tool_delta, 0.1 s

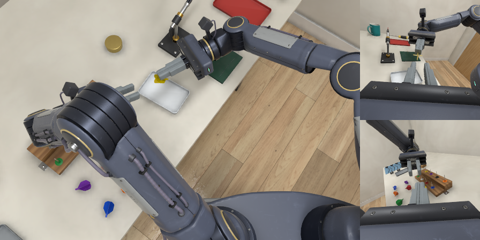R -18 756 407, -87 16 -46, -44 17 88, 0. L -93 754 352, 84 19 50, 53 -16 -83, 18. Camera 929, 3 94 35, 100 -4 0

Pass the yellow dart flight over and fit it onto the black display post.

R508495499508507497500 L497497520499500501500
